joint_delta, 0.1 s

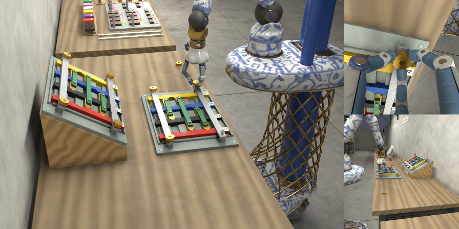R joints 9 26 31 132 -29 28 -118, 378 107 63, 0 0 -100, -96 29 0, 23, tips 0 -18 146, 18 10 146, -17 10 146. Torso joints 586. Base. Camera 741 1559 784, -15 -85 -51, -98 18 0

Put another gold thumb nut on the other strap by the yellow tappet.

R495505495500494495505485t500511495i486491493m512492494 B500500500
